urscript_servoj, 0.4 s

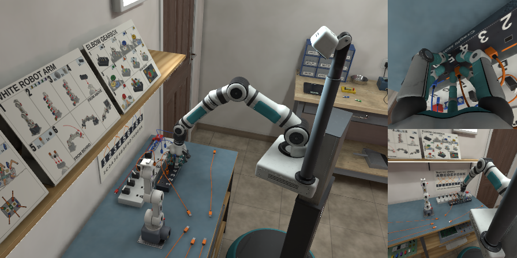R joints -15 55 85 0 34 -3, 661 165 65, 8 3 -100, 95 30 9, 34, tips 0 -26 146, 24 -8 146, 13 21 145, -13 21 145, -24 -8 146. Torso joints 727. Base. Camera -232 1455 1289, 44 -72 -53, -84 -54 5
servoj([-0.2644, 0.9594, 1.4918, 0.0084, 0.6001, -0.0475])
rq_move(200)
set_thumb([0.000, -0.026, 0.146])
set_index([0.024, -0.008, 0.146])
set_middle([0.013, 0.021, 0.145])
set_ring([-0.013, 0.021, 0.145])
set_little([-0.024, -0.008, 0.146])
set_torso([0.727])
set_base([0.000, 0.000, 0.0000])

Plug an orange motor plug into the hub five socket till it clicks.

servoj([-0.2668, 1.0129, 1.3658, 0.0048, 0.6727, -0.0333])
rq_move(197)
set_thumb([0.000, -0.027, 0.146])
set_index([0.026, -0.009, 0.146])
set_middle([-0.002, 0.025, 0.139])
set_ring([0.002, 0.026, 0.139])
set_little([-0.025, -0.008, 0.146])
set_base([0.000, 0.000, -0.0001])
